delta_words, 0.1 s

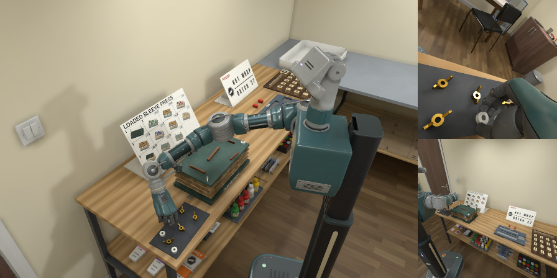R -154 1023 795, 0 100 0, 50 0 -87, 14, tips 14 30 125, 24 59 125, 6 59 126, -10 40 65, -21 39 59. Base. Camera 1062, 0 61 79, 100 0 0

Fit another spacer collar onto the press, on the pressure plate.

R up 38 away 2 ccw 9 close 14t502513497i499495499m499494498r500500497l501500497 B500500500
